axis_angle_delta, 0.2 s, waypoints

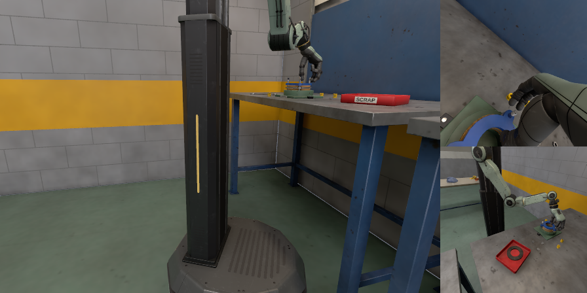R 278 609 964, -7 -6 -100, 84 54 -9, 53, tips 20 20 148, 31 92 150, 8 93 150, -13 48 79. Base. Camera 151 -890 942, -24 94 -26, 97 25 1

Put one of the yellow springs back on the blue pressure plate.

position: 0.0 0.1 2.4; rotation: -0.92 0.36 -0.14 0.1; gripper: 5.3; thumb: 0.0 0.0 0.0; index: 0.0 0.0 0.0; middle: 0.0 -0.1 0.0; ring: 0.0 0.0 0.0
base: 0.0 0.0 0.0
